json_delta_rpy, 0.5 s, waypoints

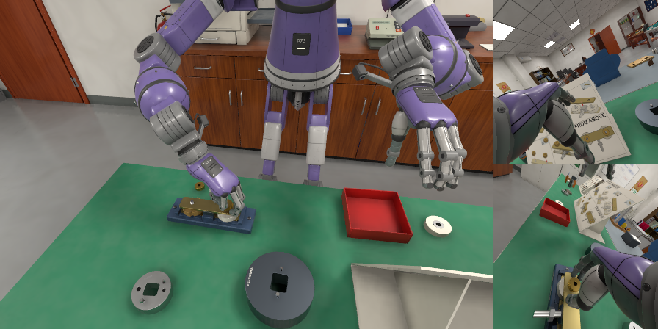R 521 -124 60, -1 -2 -100, 37 93 -3, 35, tips 14 22 124, 24 72 125, 6 73 125, -10 41 61. L 530 217 228, 43 2 -90, -88 -22 -42, 96, tips 15 12 123, 21 -106 124, 4 -106 125, -13 -107 122. Base. Camera 912 40 534, -74 -20 -65, -22 97 -5

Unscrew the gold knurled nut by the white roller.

{"right": {"position": {"x": 0.4, "y": 2.3, "z": 1.6}, "rotation": {"roll": 1.2, "pitch": -0.9, "yaw": -55.7}, "grip": 0.35, "thumb": {"thumb_x": 1.0, "thumb_y": 0.1, "thumb_z": 1.0}, "index": {"index_x": 0.0, "index_y": 0.1, "index_z": 0.0}, "middle": {"middle_x": 0.5, "middle_y": -0.6, "middle_z": -0.1}, "ring": {"ring_x": 0.0, "ring_y": -1.2, "ring_z": 4.9}}, "left": {"position": {"x": 0.3, "y": 0.2, "z": -0.2}, "rotation": {"roll": 0.1, "pitch": 0.0, "yaw": 0.0}, "thumb": {"thumb_x": -0.1, "thumb_y": 0.0, "thumb_z": 0.0}, "ring": {"ring_x": -0.1, "ring_y": 0.0, "ring_z": 0.0}}, "base": {"forward": 0.0, "left": 0.1, "turn_left": 0.0}}
